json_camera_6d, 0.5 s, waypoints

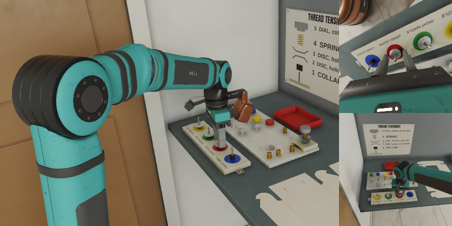R 162 87 1065, 14 89 43, -17 -41 90, 39. Camera 600, -14 -89 -43
{"arm": {"position": [0.162, 0.087, 1.065], "rotation": [-0.976, 0.195, -0.096, -0.170, -0.407, 0.898], "gripper": 0.039}}

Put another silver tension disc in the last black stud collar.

{"arm": {"position": [0.226, 0.056, 1.034], "rotation": [-0.959, 0.228, -0.170, -0.250, -0.389, 0.887], "gripper": 0.042}}
